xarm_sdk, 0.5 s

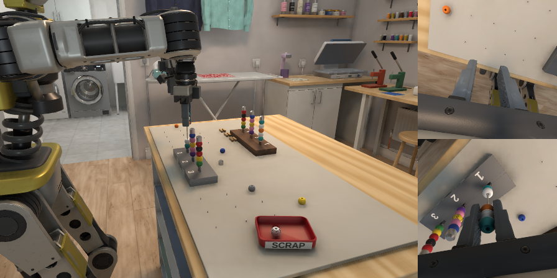R 421 54 957, 0 0 -100, 45 89 0, 17. L 418 294 1016, 0 0 -100, 9 -100 0, 30. Base. Camera 228 -818 1213, 28 90 -33, 96 -29 0
right.set_servo_cartesian([420.6, 54.0, 957.5, -179.8, 0.0, 153.0])
right.set_gripper_position(135)
left.set_servo_cartesian([417.7, 294.5, 1016.5, -179.9, 0.2, 5.2])
left.set_gripper_position(234)
base.move(0.0, 0.0, 0.0)

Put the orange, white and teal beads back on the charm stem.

right.set_servo_cartesian([420.0, 53.9, 951.9, -179.8, 0.0, 153.0])
right.set_gripper_position(0)
left.set_servo_cartesian([417.8, 294.1, 1016.7, -179.9, 0.1, 5.2])
